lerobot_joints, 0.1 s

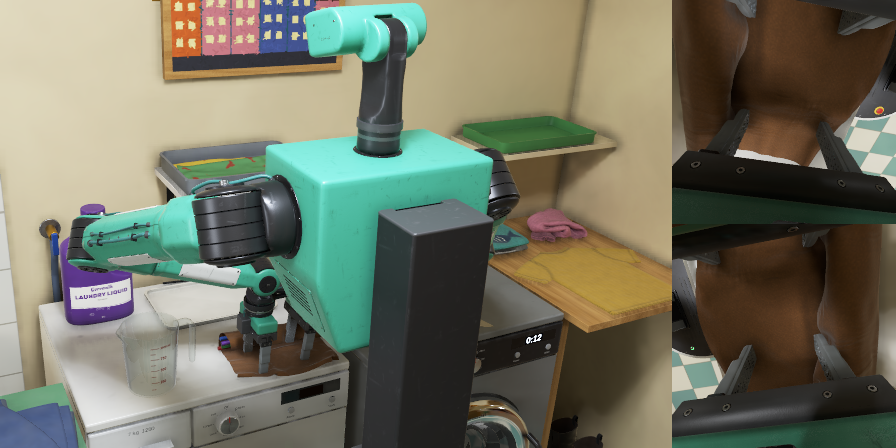R joints 45 32 -82 108 48 -78 -15, 442 -68 16, 5 13 -99, 100 0 5, 69. L joints 68 21 -110 104 58 -71 2, 438 40 16, 5 3 -100, -100 2 -5, 80. Torso joints 802. Base. Camera -1005 691 991, 80 -47 -38, -49 -87 5
{"right_j1.pos": 44.5, "right_j2.pos": 32.0, "right_j3.pos": -81.7, "right_j4.pos": 107.9, "right_j5.pos": 47.9, "right_j6.pos": -77.9, "right_j7.pos": -15.4, "right_grip.pos": 63, "left_j1.pos": 67.9, "left_j2.pos": 21.4, "left_j3.pos": -110.1, "left_j4.pos": 104.4, "left_j5.pos": 58.2, "left_j6.pos": -71.4, "left_j7.pos": 1.9, "left_grip.pos": 73, "t1.pos": 801.5, "forward.pos": 0.0, "left.pos": 0.0, "turn_left.pos": 0.0}

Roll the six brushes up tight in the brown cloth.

{"right_j1.pos": 44.5, "right_j2.pos": 32.2, "right_j3.pos": -81.9, "right_j4.pos": 109.0, "right_j5.pos": 47.2, "right_j6.pos": -78.6, "right_j7.pos": -14.5, "right_grip.pos": 54, "left_j1.pos": 67.9, "left_j2.pos": 21.7, "left_j3.pos": -110.3, "left_j4.pos": 105.8, "left_j5.pos": 57.0, "left_j6.pos": -71.9, "left_j7.pos": 3.2, "left_grip.pos": 64, "t1.pos": 801.3, "forward.pos": 0.0, "left.pos": 0.0, "turn_left.pos": 0.0}
